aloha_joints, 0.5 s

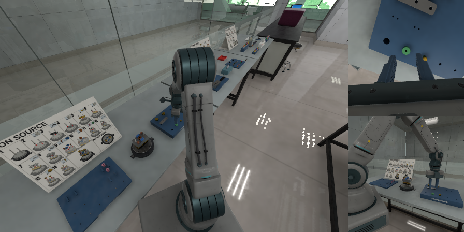R joints 10 27 -4 111 3 41 -75, 521 -105 96, 1 0 -100, 86 -50 1, 36. Torso joints 534. Base. Camera -1 120 698, 65 -26 -71, -37 -93 0
[0.170, 0.479, -0.068, 1.932, 0.046, 0.723, -1.309, 0.33, 0.534, 0.000, 0.000, 0.000]

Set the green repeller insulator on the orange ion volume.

[0.181, 0.555, -0.058, 1.953, 0.052, 0.626, -1.316, 0.29, 0.534, 0.000, 0.000, 0.000]
